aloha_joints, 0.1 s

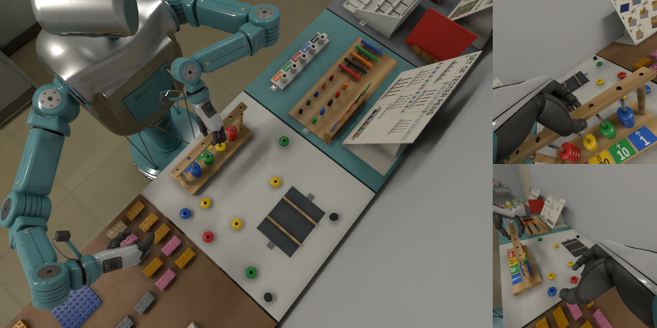R joints 86 60 -40 73 114 -96 -5, 521 -342 1074, -33 47 -82, 82 58 0, 28, tips 15 17 124, 15 77 126, 6 43 74. L joints 110 22 -81 126 61 -94 105, 449 -5 1012, 5 -21 -98, -100 0 -5, 21, tips 14 -28 124, 21 -64 125, 4 -64 125. Torso joints 220. Base. Camera 769 -209 1882, -20 23 -95, 75 66 1
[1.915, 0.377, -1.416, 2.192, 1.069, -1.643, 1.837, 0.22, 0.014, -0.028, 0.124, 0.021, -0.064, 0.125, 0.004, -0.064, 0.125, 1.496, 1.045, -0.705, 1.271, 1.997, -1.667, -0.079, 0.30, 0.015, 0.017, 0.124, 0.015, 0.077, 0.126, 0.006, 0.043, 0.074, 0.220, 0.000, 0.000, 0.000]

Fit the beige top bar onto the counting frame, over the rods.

[1.913, 0.373, -1.420, 2.193, 1.065, -1.649, 1.848, 0.07, 0.016, -0.043, 0.120, 0.021, -0.054, 0.122, 0.004, -0.059, 0.123, 1.495, 1.045, -0.705, 1.271, 1.997, -1.667, -0.079, 0.30, 0.015, 0.017, 0.124, 0.015, 0.077, 0.126, 0.006, 0.043, 0.075, 0.220, 0.000, 0.000, 0.000]
